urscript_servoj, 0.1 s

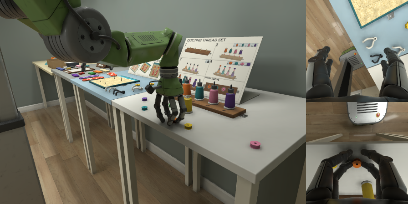R joints -13 -48 70 69 36 -110 -39, 349 -134 16, 0 0 -100, 4 100 0, 17, tips 19 -17 146, 18 17 145, -18 18 146, -18 -19 146. L joints 41 -32 84 53 130 135 -122, 360 442 135, 0 0 -100, 86 -52 0, 126, tips 18 74 147, 18 -74 147, -18 -74 147, -18 74 147. Torso joints 827. Base. Camera -92 -604 297, 59 74 -32, 77 -63 -5
servoj([-0.2306, -0.8453, 1.2221, 1.2079, 0.6239, -1.9269, -0.6767]) # right
rq_move(220) # right
set_thumb([0.019, -0.017, 0.146]) # right
set_index([0.018, 0.017, 0.145]) # right
set_middle([-0.018, 0.018, 0.146]) # right
set_ring([-0.018, -0.019, 0.146]) # right
servoj([0.7161, -0.5508, 1.4724, 0.9301, 2.2650, 2.3502, -2.1347]) # left
rq_move(0) # left
set_thumb([0.018, 0.074, 0.147]) # left
set_index([0.018, -0.074, 0.147]) # left
set_middle([-0.018, -0.074, 0.147]) # left
set_ring([-0.018, 0.074, 0.147]) # left
set_torso([0.827])
set_base([0.000, 0.000, 0.0000])

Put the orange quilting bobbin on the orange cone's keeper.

servoj([-0.2340, -0.8541, 1.2489, 1.2119, 0.6401, -1.9586, -0.6571]) # right
rq_move(255) # right
set_thumb([0.019, 0.001, 0.137]) # right
set_index([0.018, -0.009, 0.132]) # right
set_middle([-0.018, -0.011, 0.131]) # right
set_ring([-0.018, 0.010, 0.131]) # right
set_base([0.000, 0.000, 0.0001])
